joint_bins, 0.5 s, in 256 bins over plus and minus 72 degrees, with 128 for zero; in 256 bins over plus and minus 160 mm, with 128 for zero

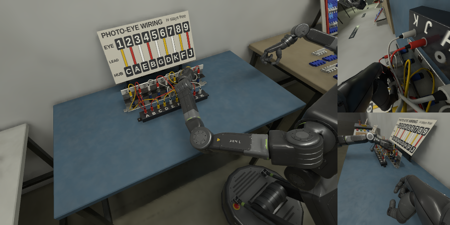R joints 83 74 -65 103 118 -69 0, 433 -270 163, -27 38 -88, 82 57 0, 9, tips 17 30 106, 18 64 107, 6 44 74, -10 40 66, -21 39 60. L joints 68 31 -53 68 98 -30 -108, 738 134 118, 92 -11 -38, 7 99 -11, 1, tips 15 -35 106, 18 -57 108, 7 -45 62, -10 -44 56, -22 -42 50. Torso joints 243. Base. Camera 31 711 785, 57 -37 -74, -59 -80 -6

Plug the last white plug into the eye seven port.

128 128 128 128 128 128 128 25 128 128 128 128 128 128 128 128 128 128 128 128 128 128 128 133 130 122 132 118 127 138 28 126 149 139 124 105 139 128 129 136 128 131 136 128 131 135 128 128 128 128
